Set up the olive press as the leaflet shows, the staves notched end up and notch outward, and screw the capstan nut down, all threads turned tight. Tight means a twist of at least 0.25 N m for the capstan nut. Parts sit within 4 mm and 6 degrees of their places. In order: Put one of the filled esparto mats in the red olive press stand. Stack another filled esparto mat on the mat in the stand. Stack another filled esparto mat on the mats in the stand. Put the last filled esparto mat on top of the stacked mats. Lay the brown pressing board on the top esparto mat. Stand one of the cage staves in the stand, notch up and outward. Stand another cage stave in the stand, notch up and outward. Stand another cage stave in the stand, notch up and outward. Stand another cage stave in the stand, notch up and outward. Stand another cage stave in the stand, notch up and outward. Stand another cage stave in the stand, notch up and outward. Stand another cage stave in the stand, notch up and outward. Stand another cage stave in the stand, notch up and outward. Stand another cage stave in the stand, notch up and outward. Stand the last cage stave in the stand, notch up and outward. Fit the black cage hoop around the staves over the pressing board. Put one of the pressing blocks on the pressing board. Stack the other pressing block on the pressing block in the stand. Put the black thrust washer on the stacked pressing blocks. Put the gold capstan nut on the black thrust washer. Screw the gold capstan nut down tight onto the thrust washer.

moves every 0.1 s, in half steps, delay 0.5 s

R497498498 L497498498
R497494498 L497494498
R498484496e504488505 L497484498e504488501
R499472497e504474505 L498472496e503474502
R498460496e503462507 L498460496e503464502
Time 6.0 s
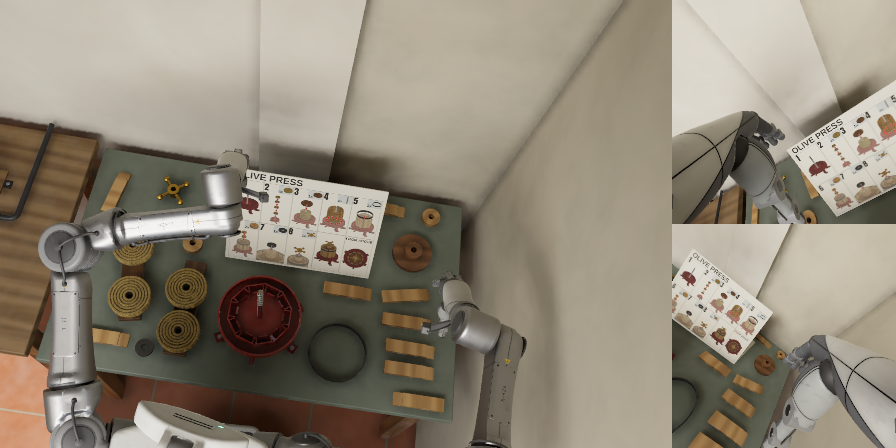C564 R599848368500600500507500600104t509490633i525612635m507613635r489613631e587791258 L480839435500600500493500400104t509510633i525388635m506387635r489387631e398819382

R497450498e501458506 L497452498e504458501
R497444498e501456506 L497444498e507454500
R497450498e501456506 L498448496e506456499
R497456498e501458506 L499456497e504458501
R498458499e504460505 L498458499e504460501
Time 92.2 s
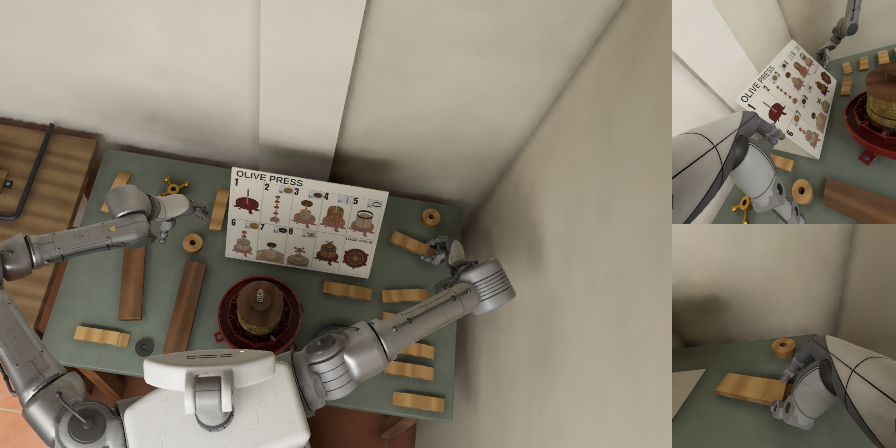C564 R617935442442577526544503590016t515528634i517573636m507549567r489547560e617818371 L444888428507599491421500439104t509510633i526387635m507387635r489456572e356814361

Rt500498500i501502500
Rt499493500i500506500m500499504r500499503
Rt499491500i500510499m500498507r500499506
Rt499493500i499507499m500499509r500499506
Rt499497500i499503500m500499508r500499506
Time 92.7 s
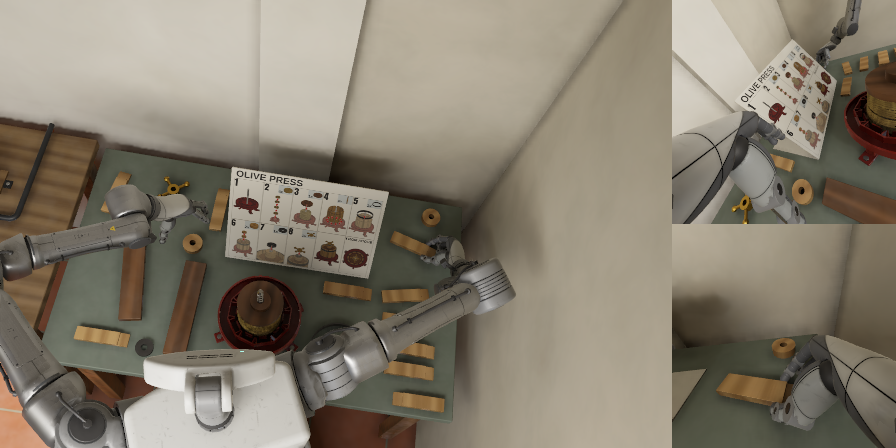C564 R617935442442577526544503590020t515526634i517575636m507549567r489547560e617818371 L444888428507599491421500439104t509510633i526387635m507387635r489456572e356814361

Rm500500506r500498505
Rr500498504
Rt500501500
R499496497r500500501
R499488497
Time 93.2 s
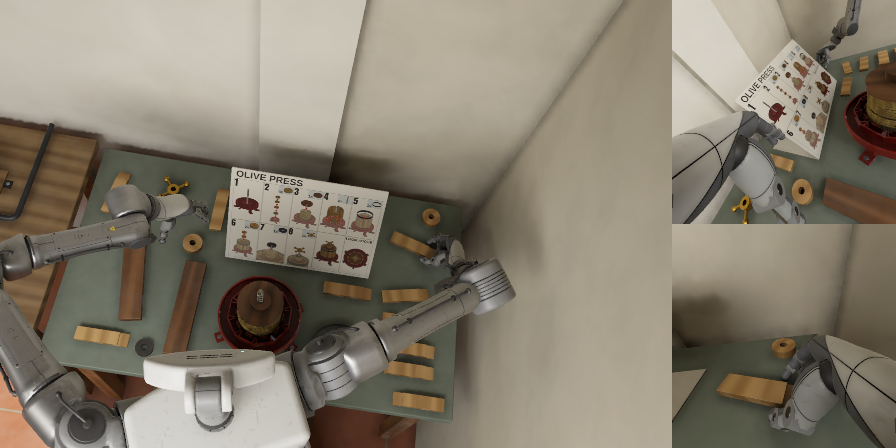C564 R617935442442577526544503590032t513517634i517584635m507547575r489545566e617818371 L444888428507599491421500439104t509510633i526387635m507387635r489456572e356814361

R498474496
R497452498
R499428497
R499406497
R499400497
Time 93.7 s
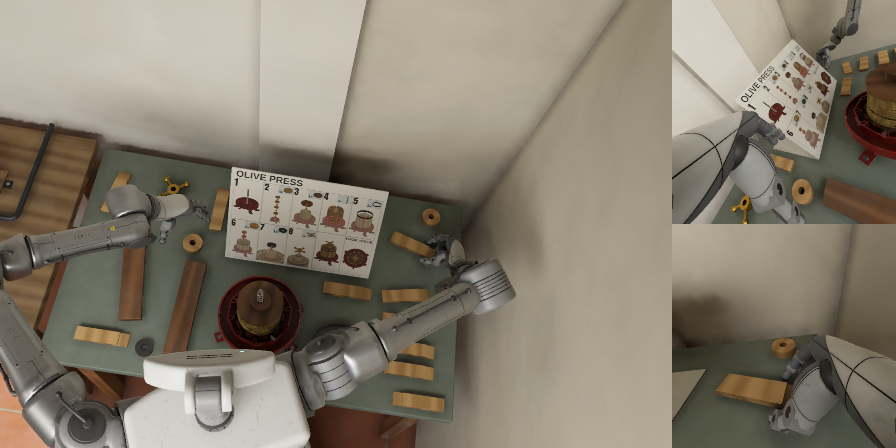C564 R617933441442577526544503590032t513518634i516584636m507547580r489543571e617818370 L444889428507599491421500439104t509510633i526387635m507387635r489456572e356814361

R498434496
R498474496
hold
hold
hold
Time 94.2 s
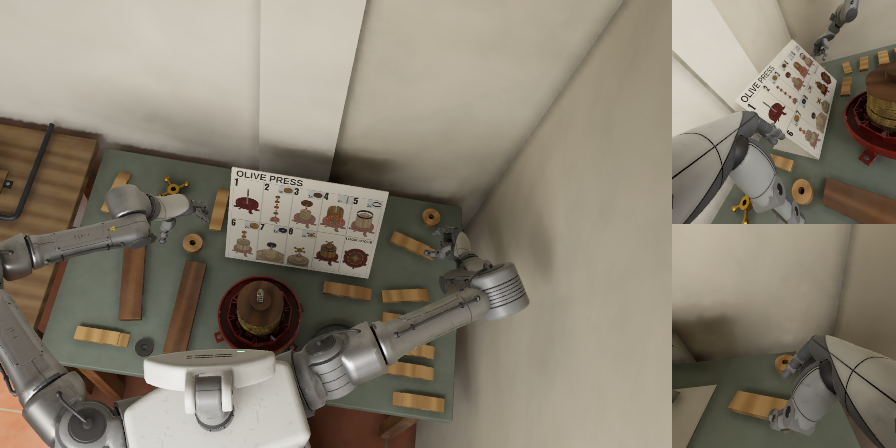C564 R617915441443578526545502589031t513518634i516584636m507547580r489544571e620802361 L444888428507599491421500439104t509510633i526387635m507387635r489456572e356814361

hold
Rt500499500i500501500m500500501
R498498499t499493501i502508501m499501512
Rt497484502i505515502m498510534
Rt496478500i506523500m499540550
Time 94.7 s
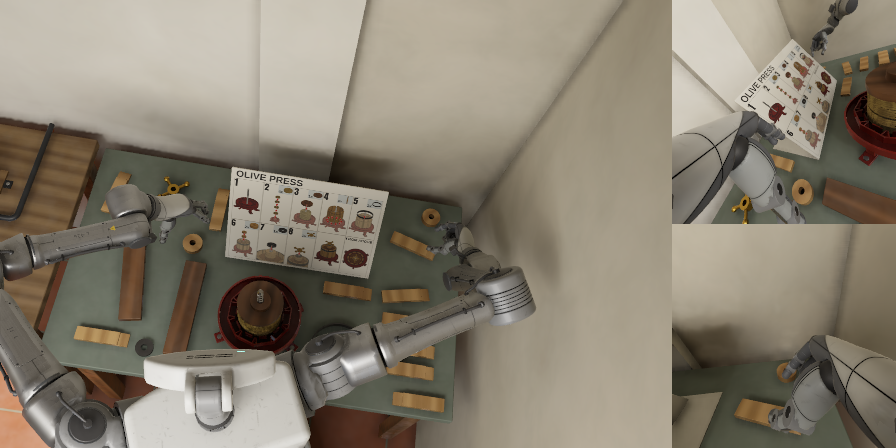C564 R617912441442577526544503590031t513518634i516584636m507547580r489544571e620800359 L444889428507599491421500439104t509510633i526387635m507387635r489456572e356814361

Rt497480498i506520498m500556542
Rt498487497i505512497m502548520
Rm502528503
Rm501515499
Rt500499500m500509500
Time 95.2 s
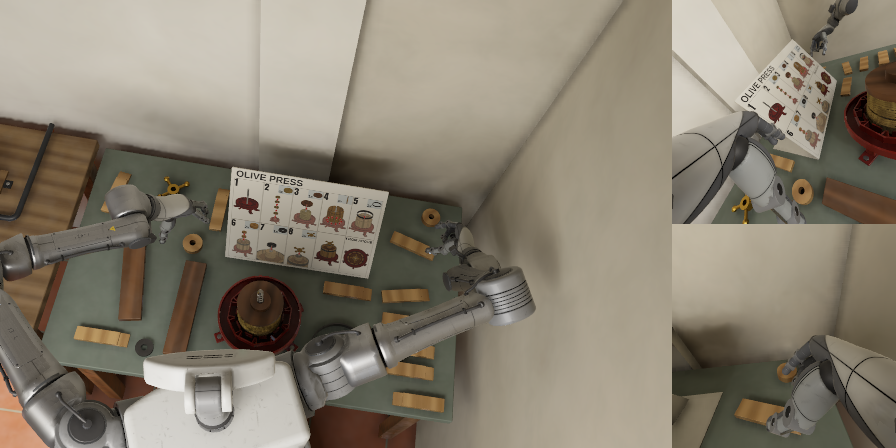C564 R617912441442577526544503590060t511503635i520600637m505557615r489544571e620801359 L444889428507599491421500439104t509510633i526387635m507387635r489456572e356814361

hold
hold
R508484503492496487500t501507501i501502499m500495500
R519468510483490475500t502511501i501498499m500491500
R530448520475486462500t502513501i500495499m500488500
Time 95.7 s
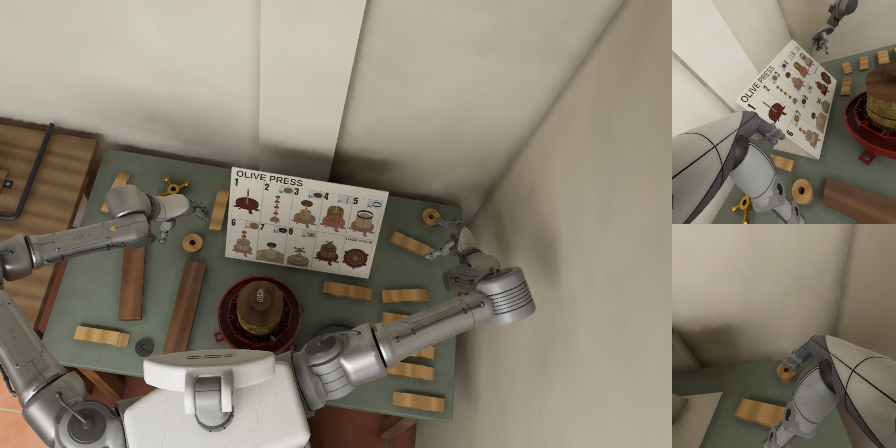C564 R617912441442577526544503590104t509490633i525608636m507612635r489544571e620801359 L444888428507599491421500439104t509510633i526387635m507387635r489456572e356814361

R538436525467482452500t502511500i500494499m500489500
R543432526463480444500t502511500i500493499m500489500
R542434528464480442500t502511500i500492500m500489500
R536440529465480441500t502511500i500490500m500489500
R527450528467480442500t501509500i500489500m500489500
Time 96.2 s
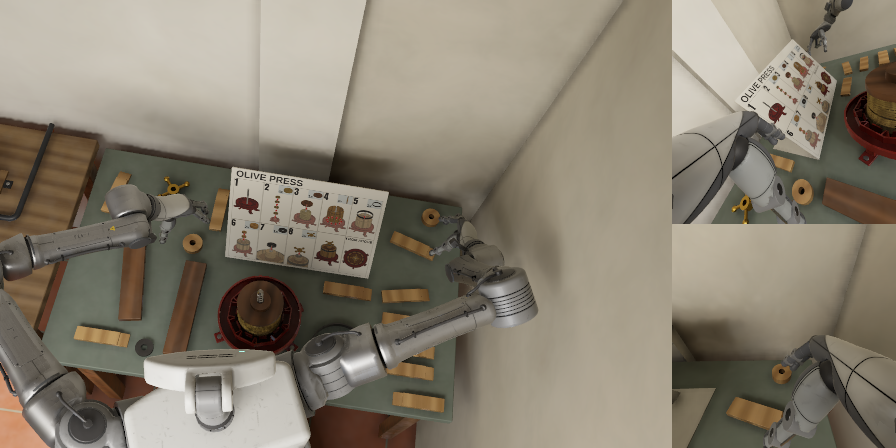C564 R621907444455588514539506592088t510500634i526604636m507604635r489544571e620796356 L444888428507599491421500439104t509510633i526387635m507387635r489456572e356814361

R510468521472480448500t500503500i500489500m500495500
R491488513481484456500t500502500i500496500m500496500
R460520502497494472500t500501500i500496500m500498500
R435552490513502492500t500504500m500497500
R424570481522508510500t500499500i500498500m500499500
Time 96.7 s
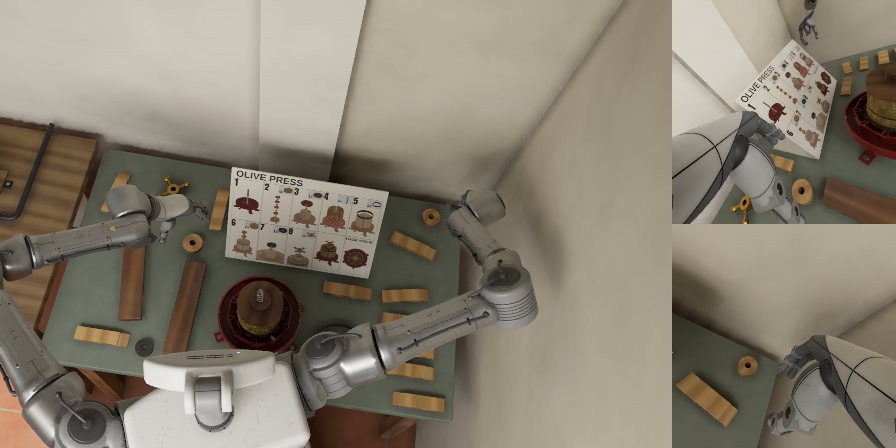C564 R633892450505598478529519594057t513516634i525590636m507587635r489544571e619794358 L444889428507599491421500439104t509510633i526387635m507387635r489456572e356814361

R423574478526512522500t500502500i500498500m500499500
R424574476529516529500t500499500i500499500m500501500
R427576473529516529500
R442576476522510524500
R461572483515506517500
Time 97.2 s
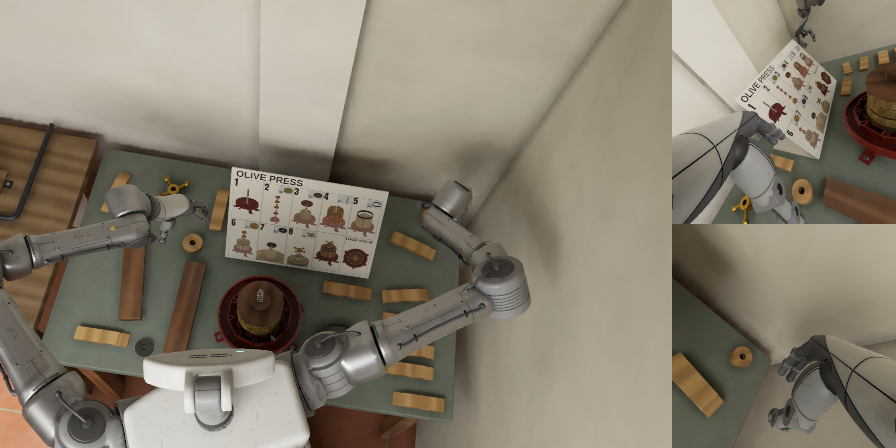C564 R623899450523595479530513595047t513519634i525583636m507582635r489544571e618798362 L444888428507599491421500439104t509510633i526387635m507387635r489456572e356814361

R481546490508504510500
hold
R498500496
hold
hold
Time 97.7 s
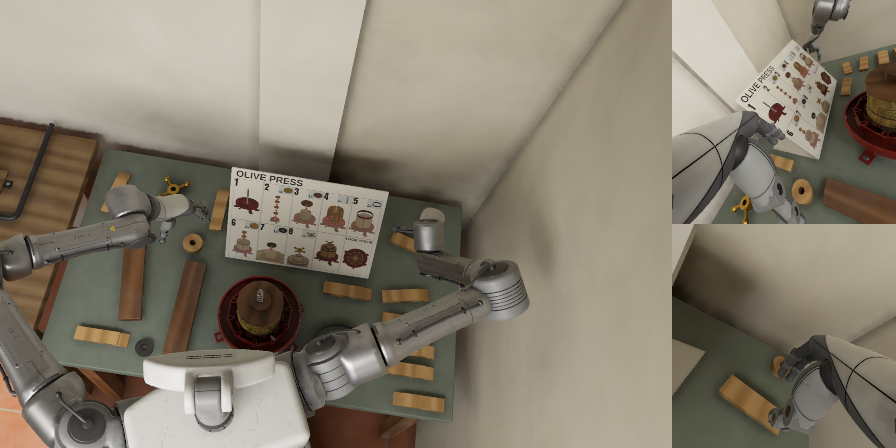C564 R607919446502600499539500592048t513518634i525582636m507583635r489544571e619806364 L444888428507599491421500439104t509510633i526387635m507387635r489456572e356814361

hold
hold
hold
R499498497
hold
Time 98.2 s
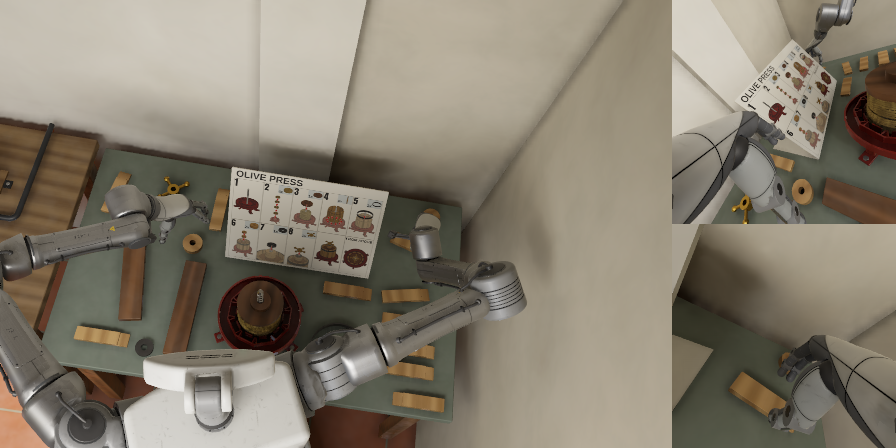C564 R606922446500600500539500592048t513518634i525582636m507583635r489544571e619808364 L444889428507599491421500439104t509510633i526387635m507387635r489456572e356814361

hold
R500518500
R500538500500502500500
R500552500e491542528
R501552498
R499538497
R499522494
hold
R499498497
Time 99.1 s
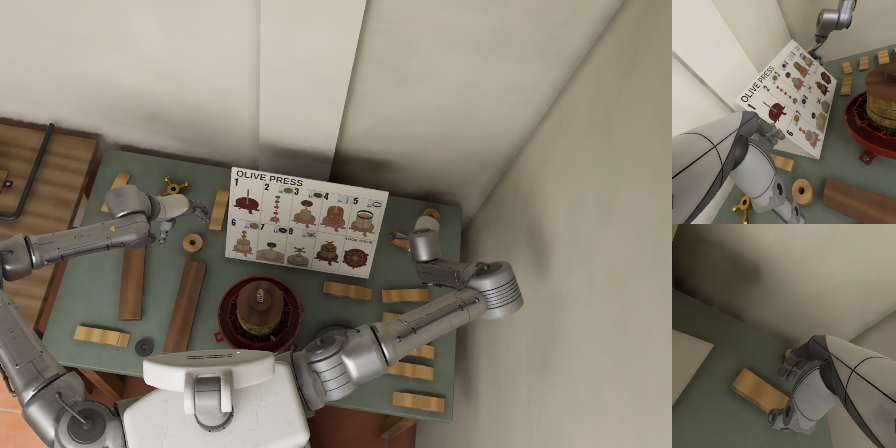C564 R606929446500600500540500592048t513518634i525582636m507583635r489544571e618813367 L444888428507599491421500439104t509510633i526387635m507387635r489456572e356814361

hold
hold
Rt501503500i500496500m500497500 L516490487502502497500t501494501i500503501m500505501
Rt501507500i500492500m500493500 L535480475506504494500t501490501i500507501m500508501
R499498497t502510500i500490500m500490500 L559470462509508494500t502488500i500510500m500511500
